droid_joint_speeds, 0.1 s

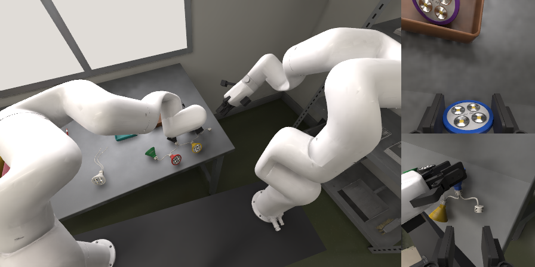R joints -56 7 44 128 40 70 -54, 470 -270 108, -10 71 -70, 30 -65 -70, 29. L joints 52 27 -1 110 -52 28 115, 484 -124 37, 54 -6 -84, 28 -93 24, 48. Camera -32 -20 696, 56 -16 -81, -27 -96 0

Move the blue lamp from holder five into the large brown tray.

[0.01, -0.04, 0.01, 0.04, 0.04, -0.01, -0.01, 0.68, -0.03, -0.02, -0.01, 0.05, 0.00, -0.10, 0.03, 0.56]
